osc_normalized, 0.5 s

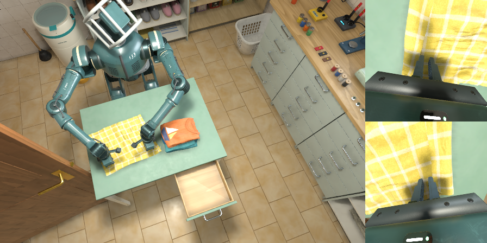R 576 -205 823, 3 6 -100, 98 21 4, 13. L 549 12 824, 6 -17 -98, -99 -16 -4, 13. Base. Camera 1015 108 2184, -39 10 -92, 26 97 0

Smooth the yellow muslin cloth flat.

[0.009, 0.004, -0.042, -0.013, -0.001, 0.002, 0.58, 0.012, 0.001, -0.050, 0.000, 0.000, 0.000, 0.58, 0.000, 0.000, 0.000]
